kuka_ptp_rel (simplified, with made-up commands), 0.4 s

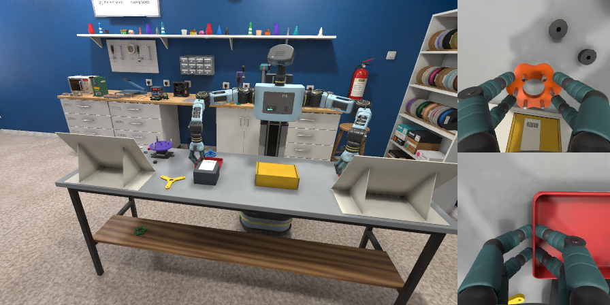R joints 73 78 -92 90 86 -71 -78, 438 -466 23, 1 -1 -100, -2 100 -1, 0, tips 19 -6 131, 19 7 131, -19 7 130, -19 -7 130. L joints 80 66 -94 92 86 -77 -53, 482 370 55, 0 0 -100, -19 98 0, 49, tips 19 33 130, 19 -33 131, -19 -34 131, -19 34 131. Torso joints 642. Base. Camera 1589 -95 637, -90 -14 -42, -16 99 2

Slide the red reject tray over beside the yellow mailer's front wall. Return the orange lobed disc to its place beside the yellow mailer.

R: PTP_REL {A1 -0.04, A2 0.06, A3 0.06, A4 0.09, A5 -0.03, A6 0.01, A7 0.03}
L: PTP_REL {A1 -0.04, A2 0.06, A3 0.06, A4 0.09, A5 -0.03, A6 -0.01, A7 0.03}
L: GRIP(20.4)
L: SET_thumb({thumb_x 0.1, thumb_y -3.8, thumb_z -1.0})
L: SET_index({index_x 0.0, index_y 3.2, index_z -1.0})
L: SET_middle({middle_x 0.0, middle_y 3.2, middle_z -0.7})
L: SET_ring({ring_x 0.0, ring_y -3.5, ring_z -1.0})
